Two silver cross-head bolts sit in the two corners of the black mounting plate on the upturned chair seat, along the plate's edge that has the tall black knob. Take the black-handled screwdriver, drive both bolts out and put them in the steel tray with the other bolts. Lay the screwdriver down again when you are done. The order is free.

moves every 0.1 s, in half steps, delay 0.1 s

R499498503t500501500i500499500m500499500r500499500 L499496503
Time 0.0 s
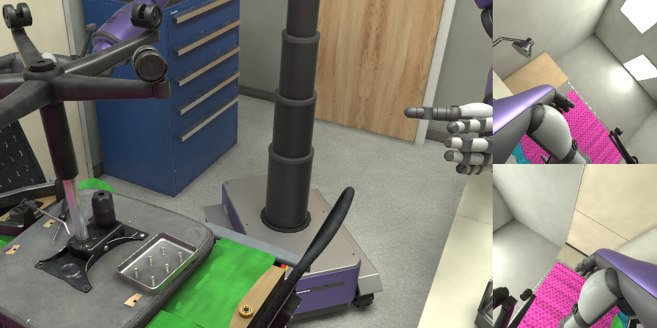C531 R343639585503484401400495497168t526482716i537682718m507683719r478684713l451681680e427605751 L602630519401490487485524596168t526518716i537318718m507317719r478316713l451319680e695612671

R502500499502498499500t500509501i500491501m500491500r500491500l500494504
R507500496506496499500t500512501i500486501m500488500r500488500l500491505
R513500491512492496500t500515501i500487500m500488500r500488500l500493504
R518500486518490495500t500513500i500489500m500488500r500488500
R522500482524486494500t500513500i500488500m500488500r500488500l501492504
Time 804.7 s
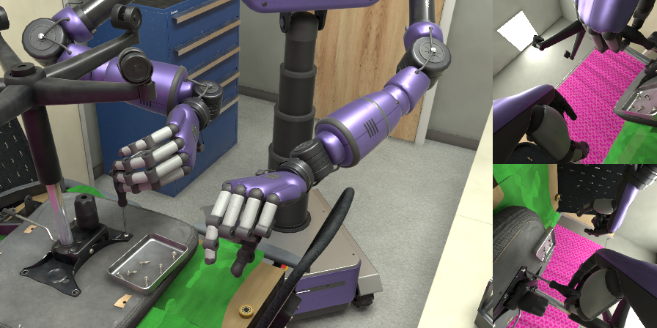C531 R427673519415521452548494413026t526555718i536607719m507607719r479602713l452606691e360624614 L490689468468566432553572545045t527467718i527368720m511424630r483430616l463432604e618629611

hold
hold
hold
hold
R499498503
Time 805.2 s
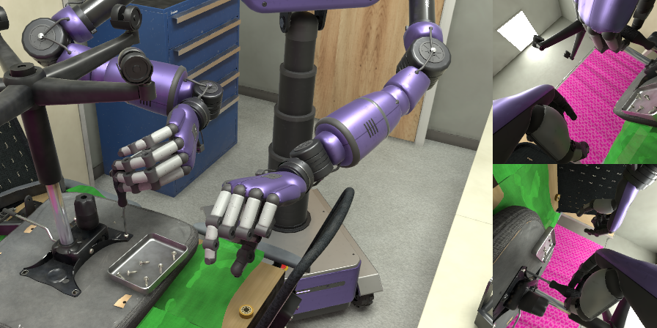C531 R427673519415521452548494413026t526555718i536607719m507607719r479602713l452606691e360624614 L490689468468566432553572545045t527467718i527368720m511424630r483430616l463432604e618629611

R499496503t502528492i500482494m501491496
R497496504
R496496505
hold
hold
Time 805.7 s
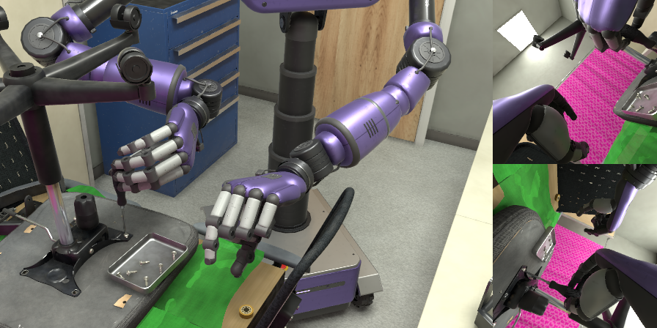C531 R427672519415521452548494413026t526555718i537606719m507608719r479602713l452606691e360624615 L490689467468566432553572545045t527467718i527368720m511424630r483430616l463432604e618629611

R501498502500502500500
hold
hold
R501498502
R502498499
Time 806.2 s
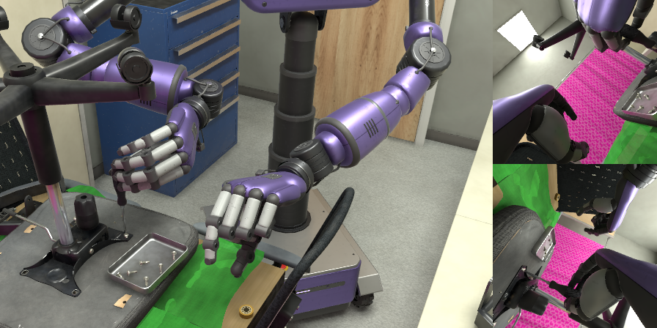C531 R427672519415521453547494412026t526555718i537606719m507608719r479602713l452606691e361624614 L490689467468566432553572545045t527467718i527368720m511424630r483430616l463432604e618629611

hold
hold
hold
R499504503e510506488
R499508503
hold
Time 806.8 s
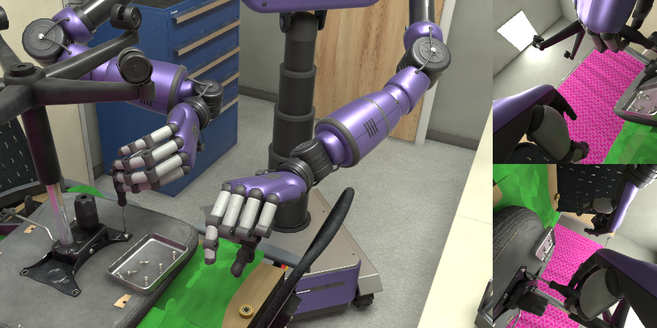C531 R427673519415521452547494412026t526555718i537606719m507608719r479602713l452606691e361624614 L490689467468566432553572545045t527467718i527368720m511424630r483430616l463432604e618629611

hold
hold
hold
R497502506500486500500
R494504510500474500500
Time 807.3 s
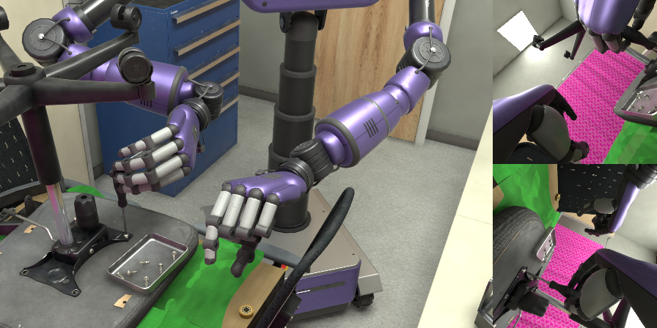C531 R428673519415521452548494413026t526555718i537606719m507608719r479602713l452606691e359622614 L490689467468566432553572545045t527467718i527368720m511424630r483430616l463432604e618629611

R489504513500464500500
R489504513500458500500
R486504512500454500500
R483504511502454499500
R482502509502454499500
